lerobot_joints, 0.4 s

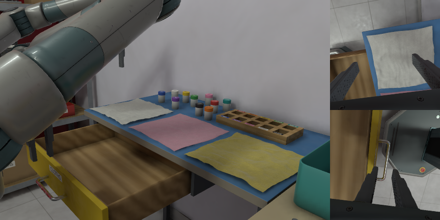R joints 119 -5 -97 136 104 -63 45, 251 70 799, 0 0 -100, -100 -1 0, 32. L joints 115 47 -94 86 106 -105 -49, 624 347 967, 0 -1 -100, 100 0 0, 121. Torso joints 486. Base. Camera 32 -687 1155, 63 72 -30, 76 -65 1
{"right_j1.pos": 118.9, "right_j2.pos": -5.2, "right_j3.pos": -97.0, "right_j4.pos": 135.8, "right_j5.pos": 104.4, "right_j6.pos": -63.4, "right_j7.pos": 45.3, "right_grip.pos": 25, "left_j1.pos": 114.9, "left_j2.pos": 47.3, "left_j3.pos": -94.0, "left_j4.pos": 86.5, "left_j5.pos": 106.3, "left_j6.pos": -105.1, "left_j7.pos": -49.3, "left_grip.pos": 95, "t1.pos": 485.7, "forward.pos": 0.0, "left.pos": 0.0, "turn_left.pos": 0.0}

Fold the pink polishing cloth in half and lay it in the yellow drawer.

{"right_j1.pos": 119.1, "right_j2.pos": 8.8, "right_j3.pos": -95.9, "right_j4.pos": 132.8, "right_j5.pos": 111.0, "right_j6.pos": -70.1, "right_j7.pos": 29.1, "right_grip.pos": 31, "left_j1.pos": 113.5, "left_j2.pos": 43.6, "left_j3.pos": -93.9, "left_j4.pos": 86.3, "left_j5.pos": 106.6, "left_j6.pos": -103.1, "left_j7.pos": -46.5, "left_grip.pos": 79, "t1.pos": 485.1, "forward.pos": -0.2, "left.pos": 0.1, "turn_left.pos": 0.0}
